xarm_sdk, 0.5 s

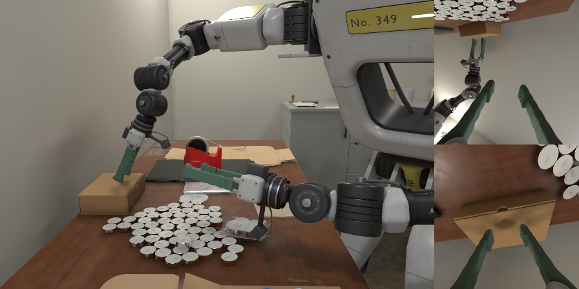R 507 -654 97, 31 -31 -90, 70 71 0, 58. L 534 -219 210, 33 -94 9, 91 34 23, 54. Camera 972 341 439, -64 -73 -23, -75 66 -1
right.set_servo_cartesian([507.4, -653.8, 96.9, -180.0, 25.9, 135.2])
right.set_gripper_position(398)
left.set_servo_cartesian([534.1, -218.7, 210.0, 69.5, 75.7, -0.8])
left.set_gripper_position(368)

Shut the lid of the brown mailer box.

right.set_servo_cartesian([500.3, -646.2, 142.5, -180.2, 25.7, 135.2])
right.set_gripper_position(850)
left.set_servo_cartesian([533.7, -218.4, 210.4, 69.6, 75.6, -0.6])
